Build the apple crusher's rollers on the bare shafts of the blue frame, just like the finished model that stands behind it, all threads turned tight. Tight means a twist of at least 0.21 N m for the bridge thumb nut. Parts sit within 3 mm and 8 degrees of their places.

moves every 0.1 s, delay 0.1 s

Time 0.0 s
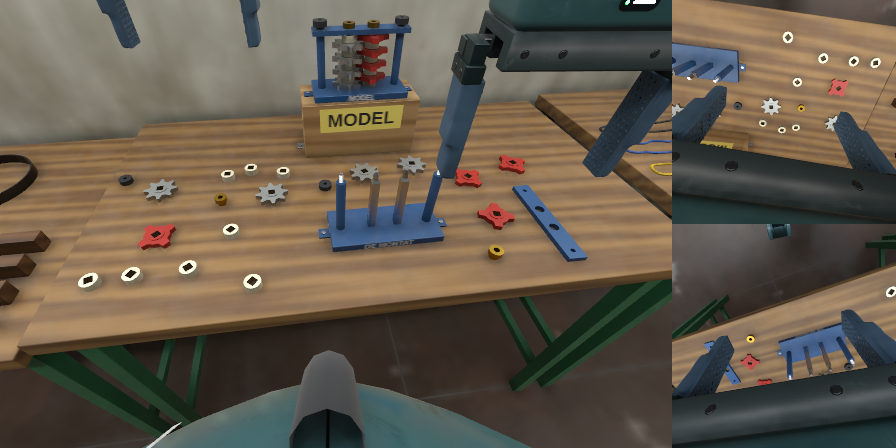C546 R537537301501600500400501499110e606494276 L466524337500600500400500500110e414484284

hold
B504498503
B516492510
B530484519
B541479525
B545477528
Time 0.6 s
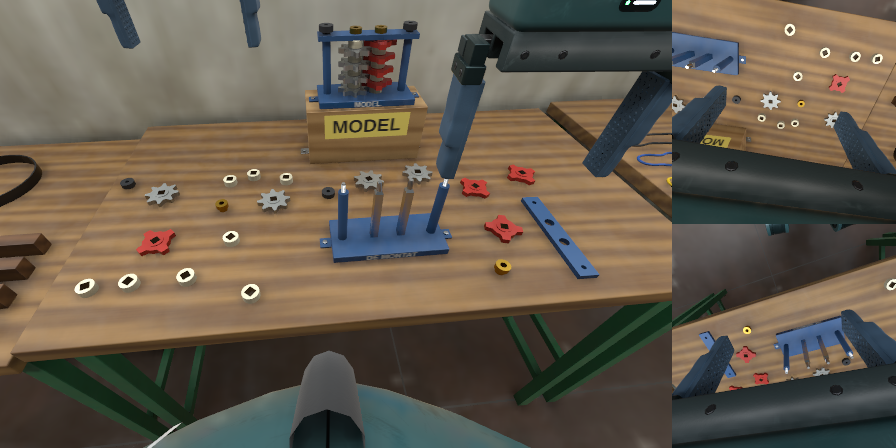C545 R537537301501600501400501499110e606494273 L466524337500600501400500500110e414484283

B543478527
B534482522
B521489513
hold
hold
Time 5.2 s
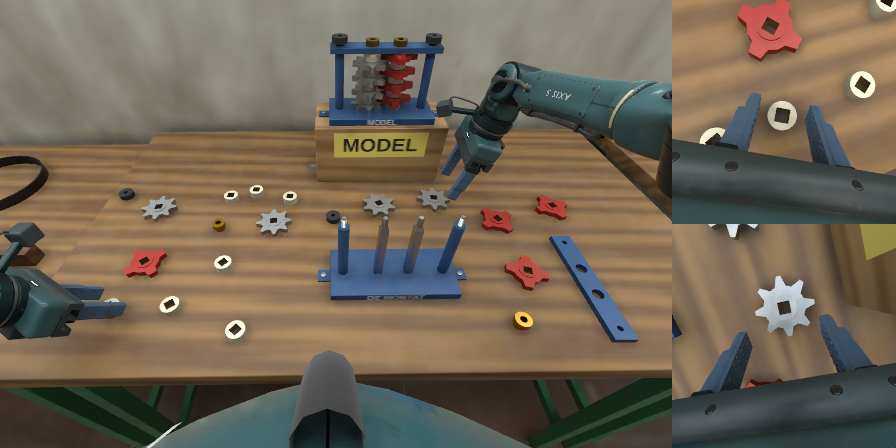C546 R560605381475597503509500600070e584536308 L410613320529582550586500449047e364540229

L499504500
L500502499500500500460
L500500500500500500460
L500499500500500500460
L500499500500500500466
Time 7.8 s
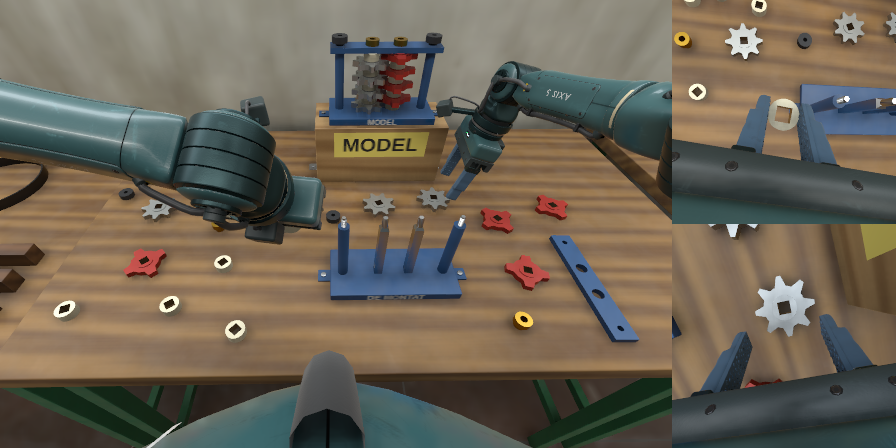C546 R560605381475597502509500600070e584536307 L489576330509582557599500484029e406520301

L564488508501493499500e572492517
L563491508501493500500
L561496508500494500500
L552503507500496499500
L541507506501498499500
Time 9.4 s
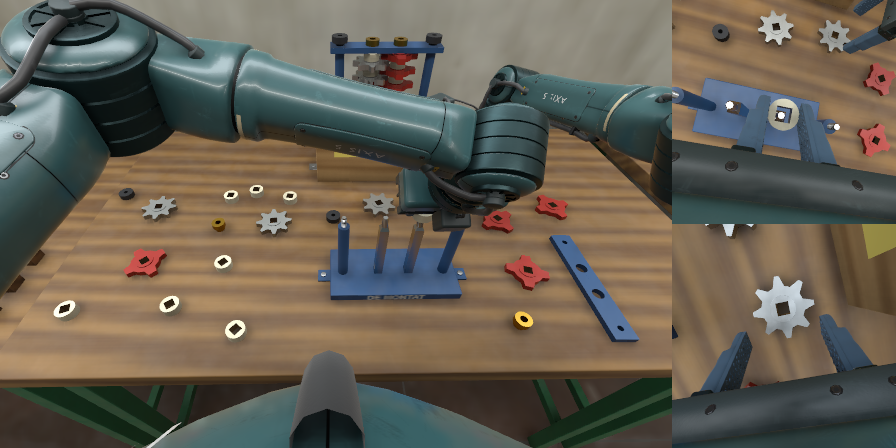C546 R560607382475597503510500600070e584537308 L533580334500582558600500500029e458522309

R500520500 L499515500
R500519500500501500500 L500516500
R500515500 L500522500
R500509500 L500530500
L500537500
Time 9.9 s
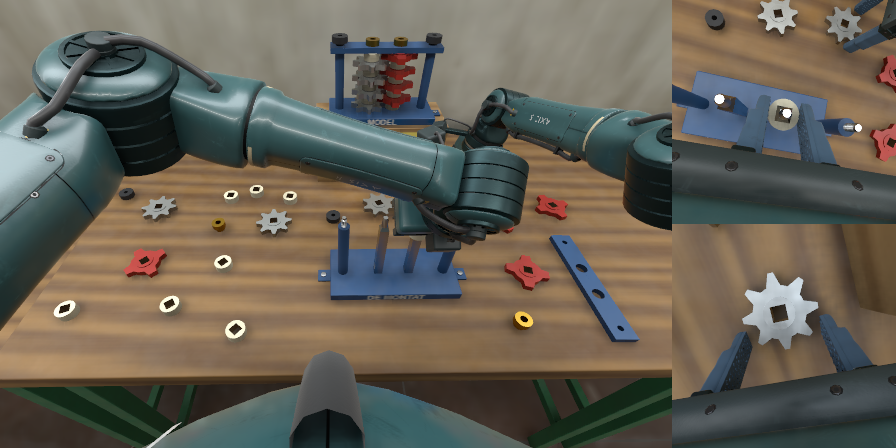C546 R559616382475597503511500599070e581543309 L533590334500582558600500500029e459527309

R500501501500500500460 L500540500
R500500501500500500460 L500539500499501499500
R500500500500500500460 L500534500
R500500499500500500460 L500524500500500500500e504512499
R500500500500500500490e500497499 L500515500e504505498
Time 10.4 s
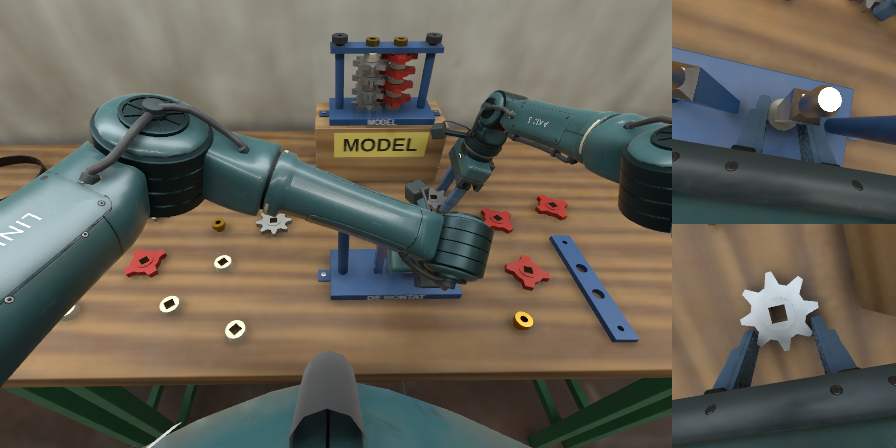C546 R559617382475597503511500599054e580544309 L533609334501582557600499499029e461538309

R501500500500500500490 L500506500
R500500500500500500490 L500502500
hold
hold
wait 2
L500501500500500500510
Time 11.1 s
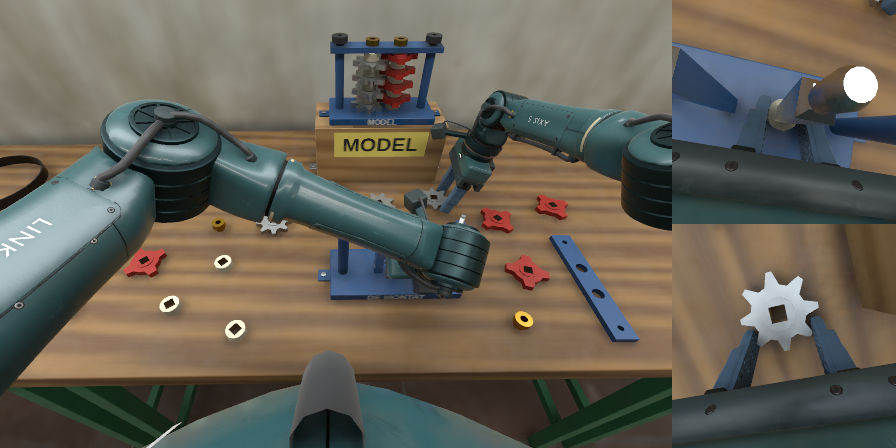C546 R560617382475597503511500599053e580543309 L533612334501582557600499500029e462539309

L500501500500500500509
hold
hold
R500498500 L500498498
R500496500 L500493495
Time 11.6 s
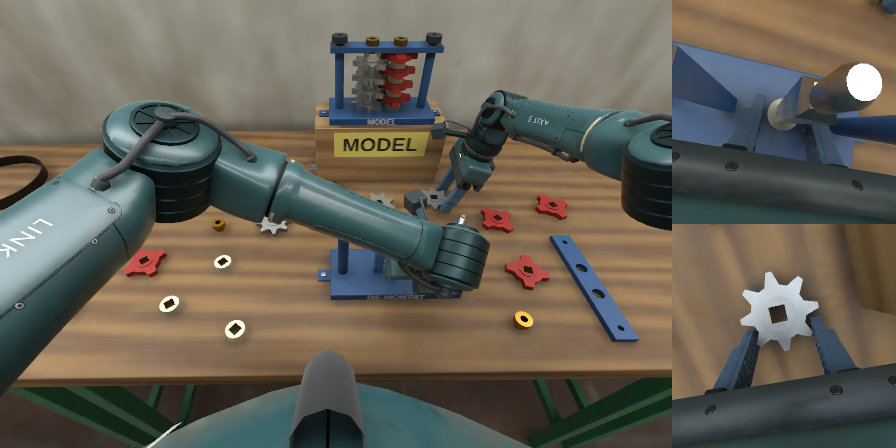C546 R559617382475597503511500599053e580543309 L533612334501582557600499500038e462539309

R500492500 L500485489
R500488499 L499477483
R498483497500501500500 L497468476
R496478495500504500500 L493459472
R492474491500508500500 L485454473500500500509
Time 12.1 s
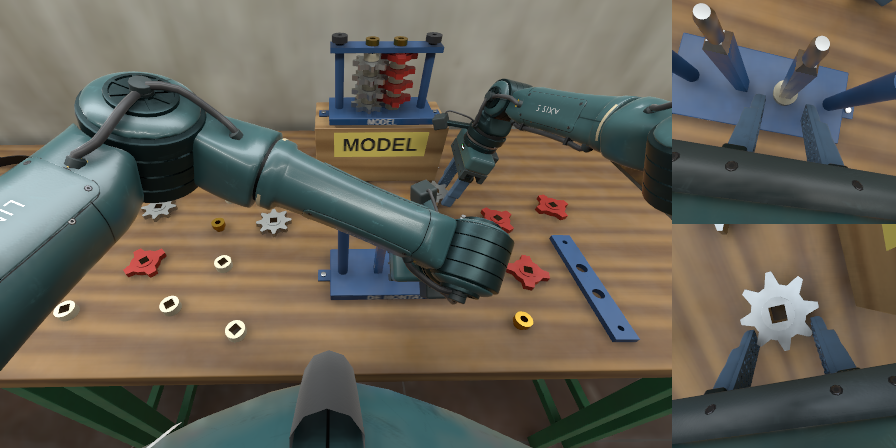C546 R559611381475597503512500599053e583539308 L532600325501582557600499499038e461534309

R489472486500512500500 L476455479
R486472482500515500500 L466460489
R483472479500519500500 L457466500e455476500
R482473477499522500500 L450474511499501500500e445481497
R482475475499523500500 L446482521
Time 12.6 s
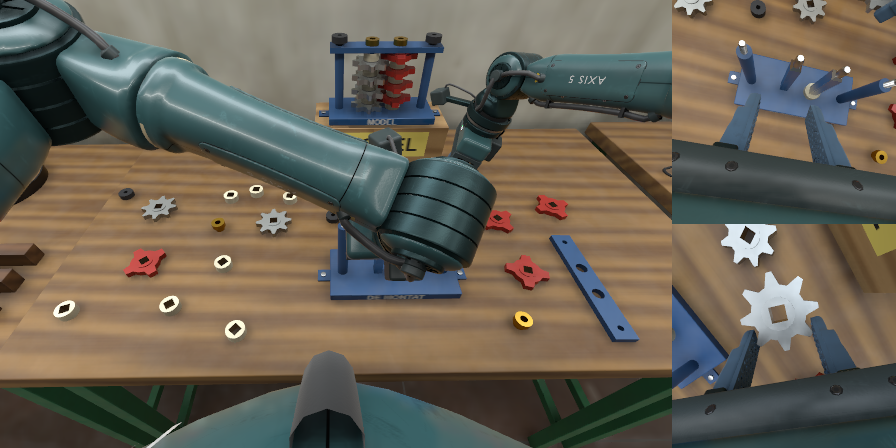C546 R552596372477597511539499592053e594524302 L514579319502582558600499499047e446520310

R482478475499524500500e509475487 L445491528
R482481475499525501500e507481489 L446498533500500501500
R482482476500525501500e506486491 L449505537500501501500
R482483476500525500500e502484492 L451509540
R481484475500525500500 L452513541
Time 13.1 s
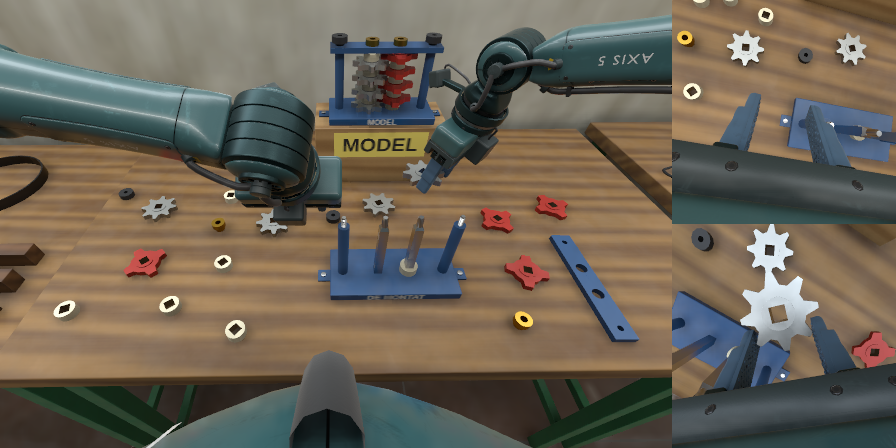C546 R542585359484597520576499565053e599512295 L486577337502582557600499497047e413519304

R480486473499525500500 L454516542
R479486471499524500500 L457519543500501500500
R478488470499523500500 L460522543e481514489
R478490470500522500500 L461524544501501500500e487512492
R479493470500520500500 L463526544e494514497
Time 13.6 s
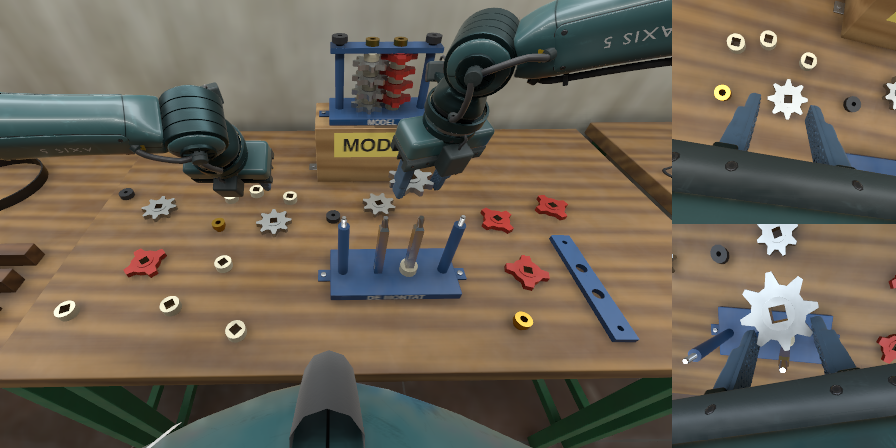C546 R531578343494597525597499526053e594499292 L463586361503582557600499496047e396527296

R480495472500516501500 L466528543e498515500
R482498476500512501500 L469530542
R485501481499508500500 L475530537
R489503485499505500500 L481528529
R492503489 L488522520501501500500
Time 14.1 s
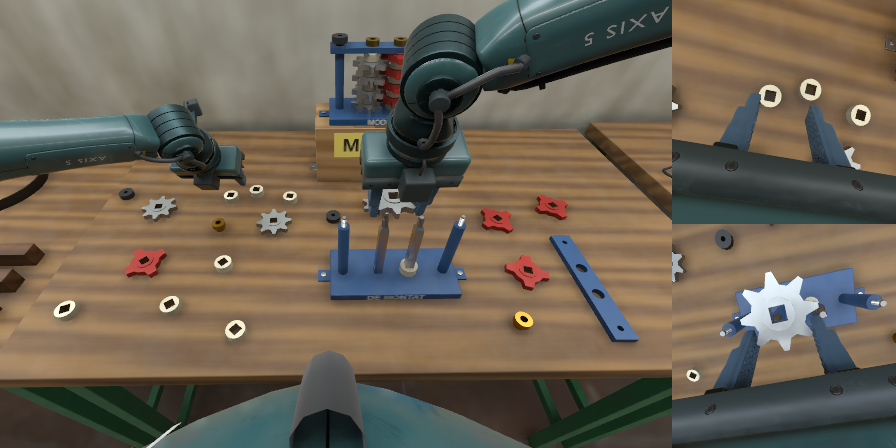C546 R521577330500597526600499502053e584491292 L447602383503582557600499495047e396535297

R495503493 L495515512
R498503497500500500500 L499509505500500500500
hold
R500500500 L501501500
L501500500
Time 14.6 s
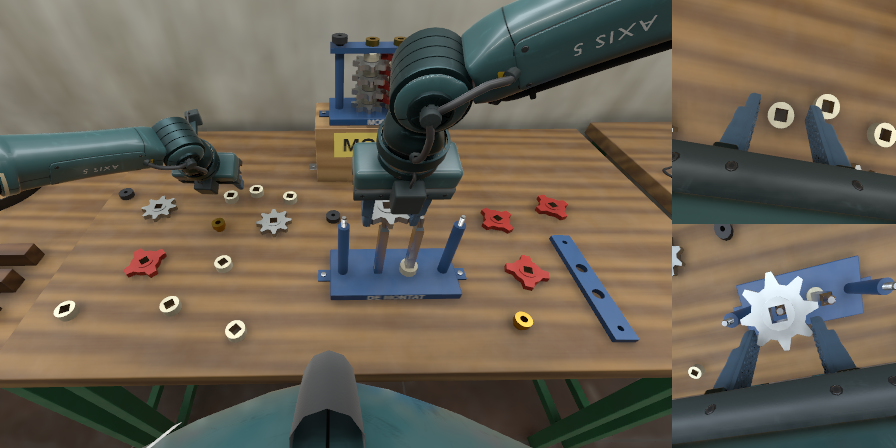C546 R519578328500597525600499501053e582490292 L444608387504582557600499495047e398540299

hold
R500503500 L500501500
R500508500501501500500 L501502501
R499512499 L501506501
R500514500 L501510500500499500500
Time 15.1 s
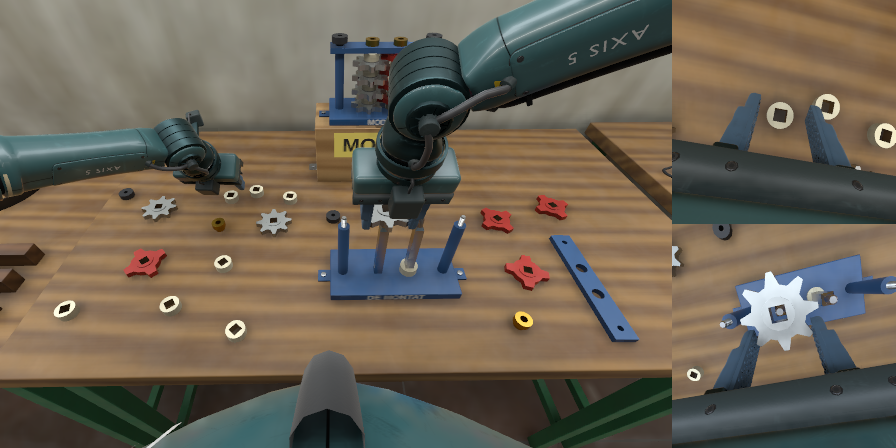C546 R519580328501597526600499500053e581491293 L444609388504582557600499495047e399540299

R500515500 L500512500
R500515500 L500513500
R500519499 L500511500
R500526500e499519513 L500507500
R500533500e502529517 L500504500
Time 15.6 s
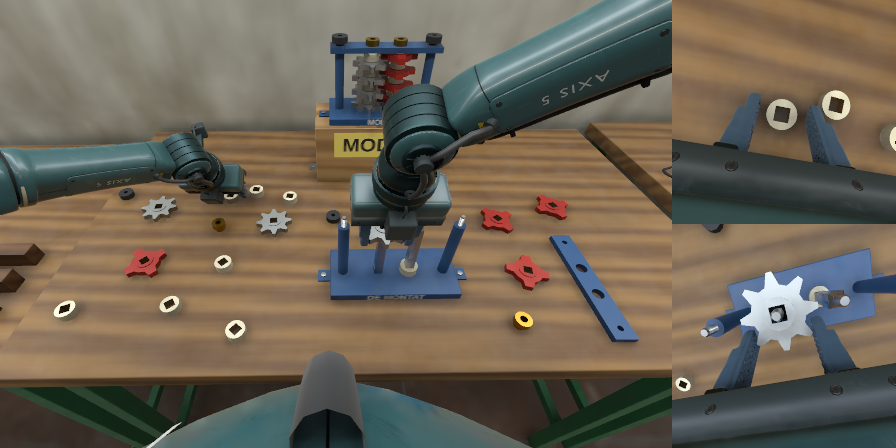C546 R519590328501596526600499500053e579494296 L444615388503582557600499496047e400543300

R500538500e502535518
R500539500e501536516 L500501500500500500460
R500536500e501537514 L500500500500500500460
R500529500 L500499500500500500460
R500520500 L500499500500500500465
